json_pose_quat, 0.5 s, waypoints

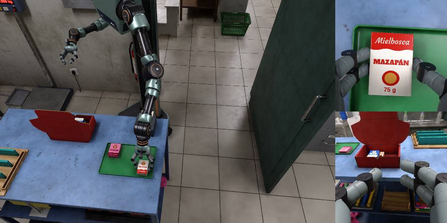R 420 -105 235, 61 76 -21, 78 -63 0, 24, tips 0 -21 146, 12 20 147, -12 20 147. L 426 739 28, 31 31 -90, 71 -70 0, 51, tips 0 34 145, 12 -34 147, -12 -34 146. Base. Camera 696 1332 1248, -39 -51 -77, -78 62 -2
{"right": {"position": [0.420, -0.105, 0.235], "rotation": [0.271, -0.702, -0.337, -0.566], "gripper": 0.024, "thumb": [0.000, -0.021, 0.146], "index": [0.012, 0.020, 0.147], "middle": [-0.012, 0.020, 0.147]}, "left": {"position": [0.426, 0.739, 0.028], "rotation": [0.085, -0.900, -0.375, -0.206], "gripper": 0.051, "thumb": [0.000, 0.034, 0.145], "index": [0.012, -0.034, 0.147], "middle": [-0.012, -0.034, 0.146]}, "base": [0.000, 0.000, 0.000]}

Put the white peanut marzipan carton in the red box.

{"left": {"position": [0.433, 0.699, 0.083], "rotation": [0.075, -0.919, -0.324, -0.211], "gripper": 0.036, "thumb": [0.000, 0.028, 0.144], "index": [0.012, -0.028, 0.146], "middle": [-0.012, -0.029, 0.146]}, "base": [0.000, 0.000, -0.001]}
